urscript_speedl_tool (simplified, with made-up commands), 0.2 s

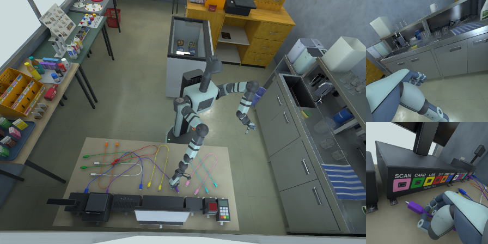R 98 1322 279, 21 90 -39, -88 0 -47, 0, tips 15 31 90, 16 45 91, 5 36 56, -8 34 51. L 747 1201 750, 20 91 -37, -87 0 -49, 81, tips 13 10 103, 18 -89 104, 3 -89 105, -11 -90 102. Base. Camera 1336, 10 83 55, 99 -12 0

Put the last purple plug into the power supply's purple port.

right: speedl(in_tool([0.025, -0.002, -0.050, 0.00, 0.00, 0.00]), a=5)
right: rq_move(255)
right: set_thumb([-0.003, -0.010, 0.003])
right: set_index([-0.002, 0.010, 0.006])
right: set_middle([0.000, 0.000, -0.008])
right: set_ring([0.000, 0.000, -0.006])
left: speedl(in_tool([-0.001, -0.001, -0.001, 0.00, 0.00, 0.00]), a=5)
left: rq_move(0)
left: set_thumb([0.000, 0.000, 0.000])
left: set_index([0.000, 0.000, 0.000])
left: set_middle([0.000, 0.000, 0.000])
left: set_ring([0.000, 0.000, 0.000])
set_base([0.000, 0.000, 0.00])
